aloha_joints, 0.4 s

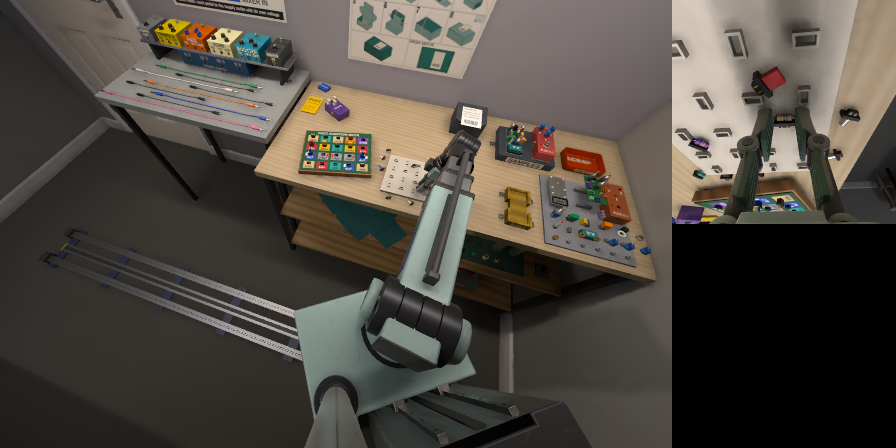R joints 42 84 48 48 15 -86 -97, 497 -322 32, 15 21 -97, -81 59 0, 22. Torso joints 687. Base. Camera 18 152 790, 47 -13 -87, -27 -96 0
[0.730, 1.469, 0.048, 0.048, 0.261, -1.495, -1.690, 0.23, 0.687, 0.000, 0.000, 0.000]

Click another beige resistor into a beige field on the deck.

[0.729, 1.478, 0.048, 0.047, 0.259, -1.503, -1.688, 0.00, 0.687, 0.000, 0.000, 0.000]
